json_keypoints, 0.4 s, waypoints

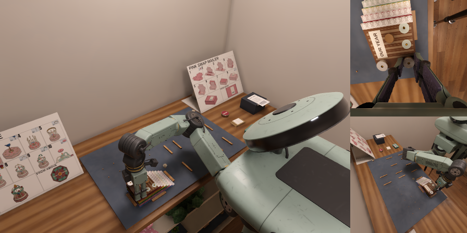R 493 269 905, 0 0 -100, -99 15 0, 24. Base. Camera -26 522 1685, 62 -51 -60, -64 -77 1
{"arm": {"points": [493.2, 268.7, 1024.5, 515.1, 265.9, 904.6, 471.8, 272.5, 904.5]}, "base": [0.0, 0.0, 0.000]}

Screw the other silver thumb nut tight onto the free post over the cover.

{"arm": {"points": [492.7, 268.7, 1024.6, 501.6, 263.4, 904.6, 484.8, 274.7, 904.6]}, "base": [-0.1, 0.0, 0.000]}
